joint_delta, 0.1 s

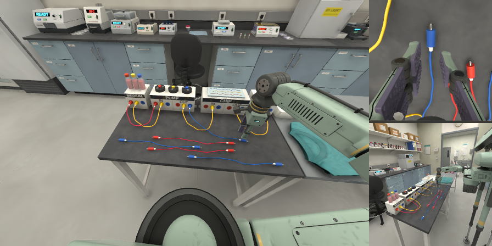R joints 89 107 -85 111 108 -89 122, 611 -236 62, 0 0 -100, -99 16 0, 24. Torso joints 580. Base. Head 5 47. Camera 235 7 510, 68 6 -73, 9 -100 0

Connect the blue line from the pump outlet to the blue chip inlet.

R500477473515468520508500 B500500500
